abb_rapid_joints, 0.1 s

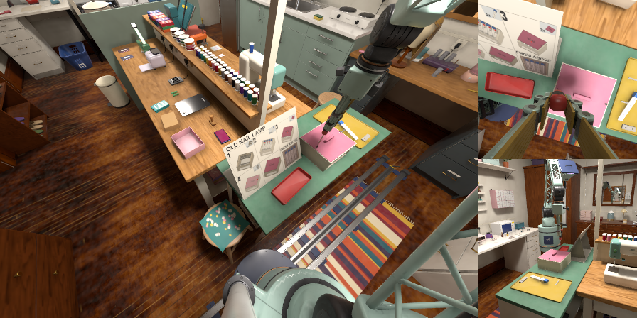R joints -12 27 113 1 41 -62, 686 147 1072, 0 1 -100, 96 -28 0, 31. Torso joints 149. Base. Camera 41 245 1565, 48 27 -83, 50 -87 0
MoveAbsJ [-12.5,26.7,112.6,0.7,40.7,-61.9], vmax, fine, tool0;
g_MoveTo 30.5;
Set_torso [148.7];
Set_base [0.0,0.0,0.0];

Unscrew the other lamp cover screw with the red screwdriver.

MoveAbsJ [-12.7,26.6,113.0,0.0,40.3,-83.1], vmax, fine, tool0;
g_MoveTo 0.0;
